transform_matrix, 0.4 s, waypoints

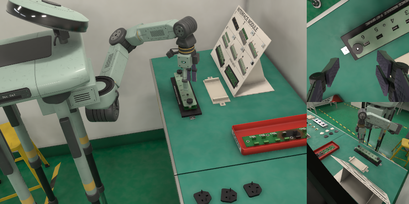R 595 49 158, 0 0 -100, 61 79 0, 60. Base. Camera 252 -1074 939, 13 79 -59, 96 -24 -11
matrix: -0.792 0.610 0.004 0.595 0.610 0.792 0.000 0.049 -0.003 0.003 -1.000 0.158; gripper: 0.060
base: 0.000 0.000 0.000

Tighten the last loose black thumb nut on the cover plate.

matrix: -0.793 0.610 0.001 0.594 0.610 0.793 0.002 0.050 0.001 0.002 -1.000 0.181
